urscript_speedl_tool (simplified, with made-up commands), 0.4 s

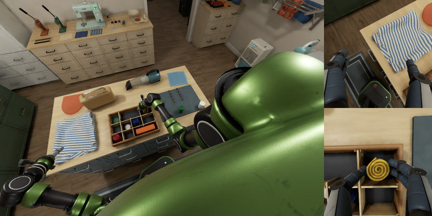R -150 859 489, -13 94 32, 92 -1 39, 45, tips 0 -31 145, 12 31 147, -12 32 146. L -602 688 48, -48 86 15, 29 -1 96, 126, tips 0 75 145, 12 -74 147, -12 -74 147. Base. Head -34 60. Camera 933, 0 87 49, 100 0 0

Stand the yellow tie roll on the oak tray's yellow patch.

right: speedl(in_tool([0.002, 0.000, -0.004, 0.00, 0.00, 0.00]), a=5)
right: rq_move(157)
right: set_thumb([0.000, -0.034, 0.006])
right: set_index([0.000, 0.027, 0.004])
right: set_middle([0.000, 0.031, 0.005])
left: speedl(in_tool([0.000, 0.000, 0.000, 0.00, 0.00, 0.00]), a=5)
left: rq_move(0)
left: set_thumb([0.000, 0.000, 0.000])
left: set_index([0.000, 0.000, 0.000])
left: set_middle([0.000, 0.000, 0.000])
set_base([0.000, 0.000, 0.000])
set_head([0.00, 0.00])
